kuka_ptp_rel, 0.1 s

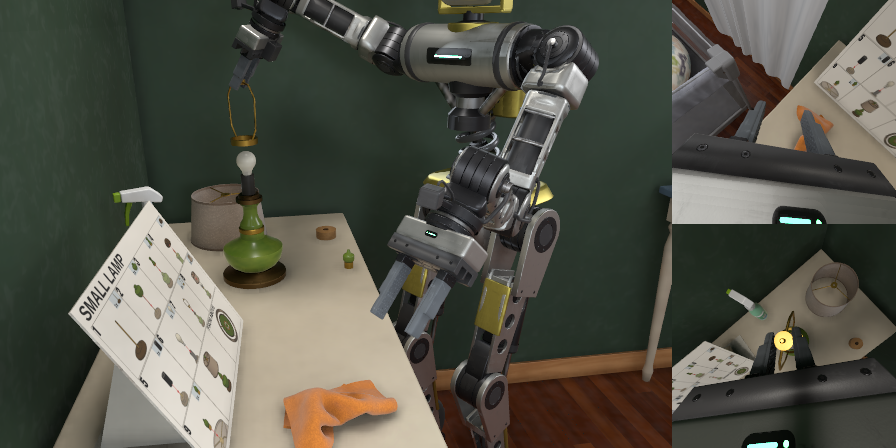R joints 132 46 -115 112 90 -101 -65, 440 -281 448, 28 -45 -85, -85 -53 0, 23. L joints 32 1 26 90 5 -81 155, 594 365 225, 68 1 -73, 2 -100 0, 50. Torso joints 459. Base. Camera 1020 807 570, -57 -75 -34, -79 61 -2

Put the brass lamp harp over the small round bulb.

R: PTP_REL {A1 -0.17, A2 -0.14, A3 -0.03, A4 -0.06, A5 -0.08, A6 0.10, A7 0.11}
R: GRIP(10.8)
L: PTP_REL {A1 0.03, A2 0.03, A3 0.02, A4 -0.11, A5 0.02, A6 0.04, A7 -0.02}
